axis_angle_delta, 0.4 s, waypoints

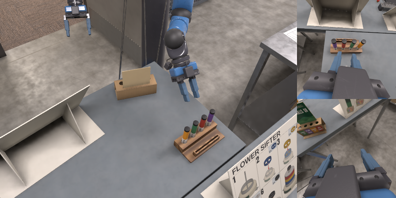R 395 -189 1043, 61 37 -70, 53 -85 0, 88. L 571 413 1064, 46 54 -71, 76 -64 0, 32. Base. Camera 1242 495 1853, -59 -22 -78, -38 92 2

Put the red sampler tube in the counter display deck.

right position: 0.0 0.0 0.0
left position: 2.3 4.1 -1.8; rotation: 0.01 0.01 1.00 10.5
base: 0.0 0.0 0.0
